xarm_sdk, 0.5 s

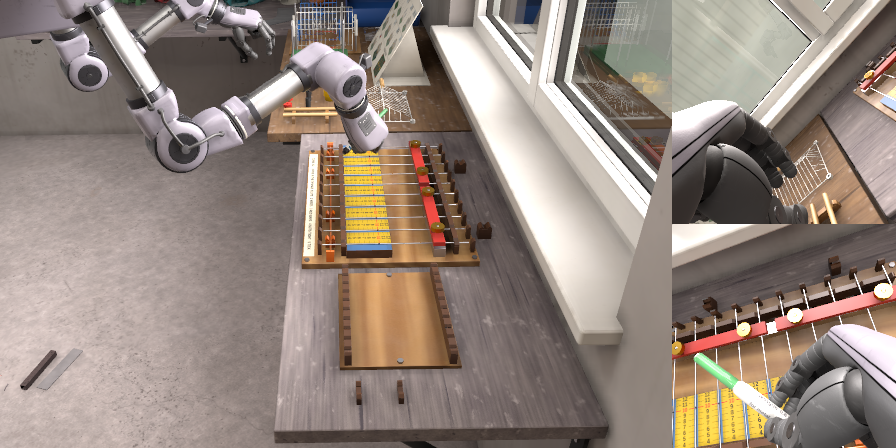R 555 -239 175, 20 78 -60, 49 -61 -62, 8, tips 16 36 124, 22 59 125, 5 58 125, -12 43 55, -28 40 51. L 556 257 228, 39 1 -92, -80 49 -34, 24, tips 15 -27 124, 22 -66 126, 5 -66 125, -11 -40 66, -27 -38 60. Base. Camera -131 -1293 743, 43 73 -53, 86 -51 -1
right.set_servo_cartesian([555.0, -239.3, 174.5, -133.9, -30.2, 11.6])
right.set_gripper_position(68)
right.move_thumb(15.8, 36.0, 124.1)
right.move_index(21.5, 58.9, 124.9)
right.move_middle(5.0, 58.4, 124.5)
right.move_ring(-11.8, 42.9, 55.4)
right.move_little(-27.7, 40.0, 51.1)
left.set_servo_cartesian([555.7, 256.9, 228.3, -159.9, 11.6, -117.4])
left.set_gripper_position(214)
left.move_thumb(15.5, -27.1, 124.5)
left.move_index(22.2, -66.5, 125.6)
left.move_middle(5.0, -66.1, 125.2)
left.move_ring(-11.3, -40.0, 65.8)
left.move_little(-27.1, -37.8, 59.9)
base.move(0.0, 0.0, 0.0)

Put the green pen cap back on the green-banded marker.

right.set_servo_cartesian([482.2, -366.2, 152.5, -144.4, -19.2, 3.3])
right.set_gripper_position(0)
right.move_thumb(16.8, 53.0, 118.2)
right.move_index(20.5, 48.7, 121.0)
right.move_middle(5.0, 52.4, 122.5)
right.move_ring(-11.7, 42.9, 55.3)
right.move_little(-27.5, 40.1, 51.1)
left.set_servo_cartesian([497.2, 365.4, 196.4, -176.5, 1.3, -94.4])
left.set_gripper_position(213)
left.move_thumb(15.4, -27.2, 124.5)
left.move_index(22.5, -66.5, 125.6)
left.move_middle(5.0, -66.0, 125.2)
left.move_ring(-11.5, -39.9, 65.9)
left.move_little(-27.2, -38.0, 59.4)
base.move(0.1, 0.1, 0.0)
